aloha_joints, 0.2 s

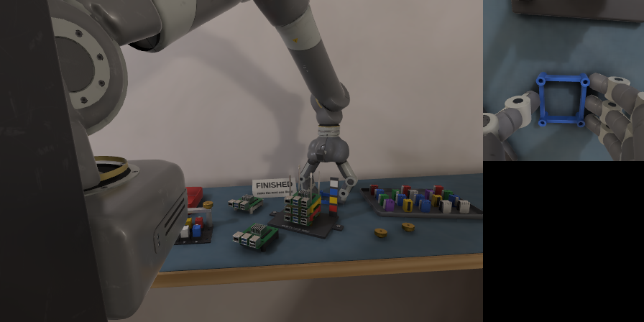R joints 37 54 -3 78 -12 56 -115, 572 -404 24, 0 0 -100, 50 87 0, 57, tips 0 -42 176, 30 39 178, 0 38 178, -30 41 178. Torso joints 758. Base. Camera -194 -197 310, 97 5 -23, 5 -100 -4
[0.638, 0.945, -0.048, 1.369, -0.203, 0.973, -2.014, 0.37, 0.000, -0.042, 0.176, 0.030, 0.039, 0.178, 0.000, 0.038, 0.178, -0.030, 0.041, 0.178, 0.758, 0.000, 0.000, 0.000]

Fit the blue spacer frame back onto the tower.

[0.636, 0.939, -0.051, 1.367, -0.208, 0.983, -2.014, 0.36, 0.000, -0.042, 0.176, 0.030, 0.040, 0.178, 0.000, 0.039, 0.178, -0.030, 0.037, 0.178, 0.758, 0.000, 0.000, 0.000]
